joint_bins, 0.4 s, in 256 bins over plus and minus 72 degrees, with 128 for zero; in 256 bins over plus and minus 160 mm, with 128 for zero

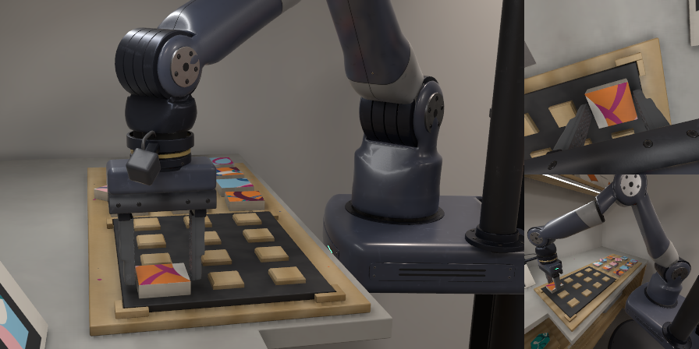R joints -50 46 68 0 65 -52, 404 410 42, -1 0 -100, 98 21 -1, 60. Torso joints 426. Camera 323 1143 338, -3 -97 -25, -100 3 2

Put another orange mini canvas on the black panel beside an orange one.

131 119 134 128 131 125 152 128
